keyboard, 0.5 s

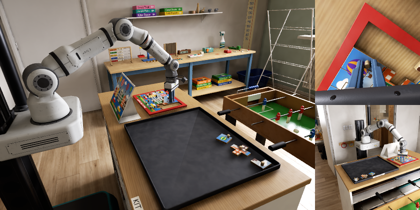R 66 503 1142, -1 100 0, -48 0 -88, 14. Base. Camera 536, -2 42 91, 100 5 0

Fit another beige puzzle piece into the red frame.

> r12 z5
